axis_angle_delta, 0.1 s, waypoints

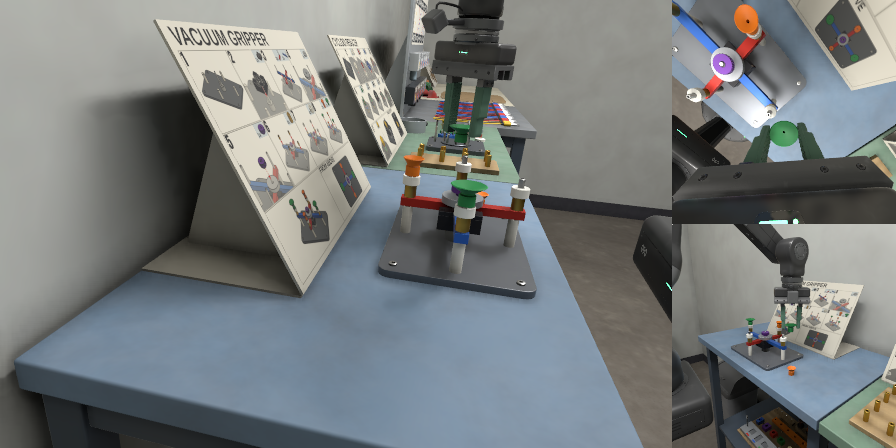R 464 -55 143, 0 0 -100, 84 -54 0, 38. Camera 426 703 257, 27 -89 -36, -95 -31 5

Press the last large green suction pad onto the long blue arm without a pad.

position: -1.1 2.6 -0.2; rotation: 0.95 -0.29 -0.08 0.4; gripper: 3.3
